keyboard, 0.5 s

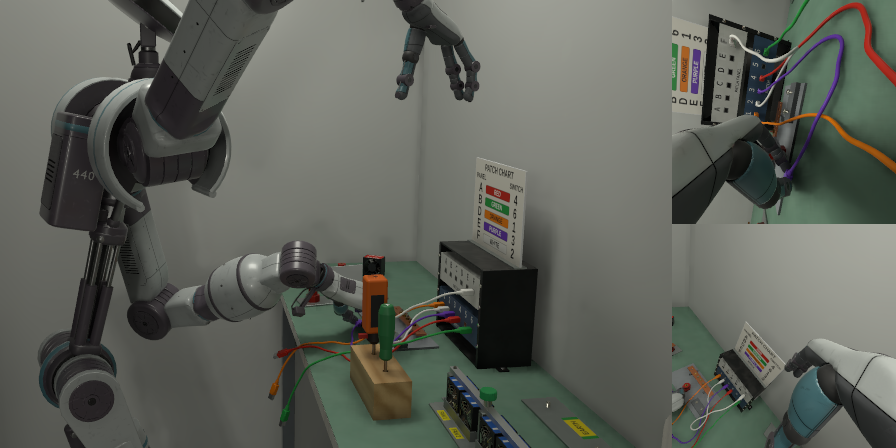R 182 14 1364, 0 100 0, 86 0 51, 119, tips 21 -14 152, 30 130 154, 6 130 155. L 65 566 1667, 13 72 68, -99 7 11, 0, tips 19 -45 152, 29 -72 155, 9 -55 89. Base. Camera 1470, 0 19 98, 100 -2 0

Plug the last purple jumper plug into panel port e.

L> r26 thumb 0 13 5 index -2 -12 6 middle 0 0 -7
